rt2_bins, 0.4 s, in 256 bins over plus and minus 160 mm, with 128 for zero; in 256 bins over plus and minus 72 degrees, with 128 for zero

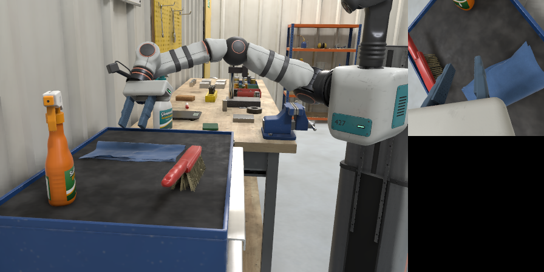R 631 -341 1072, 56 32 -77, 41 -91 -8, 50. Camera 1052 485 1286, -62 -74 -26, -77 64 1

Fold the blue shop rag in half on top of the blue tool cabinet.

1 128 128 128 128 128 128 123
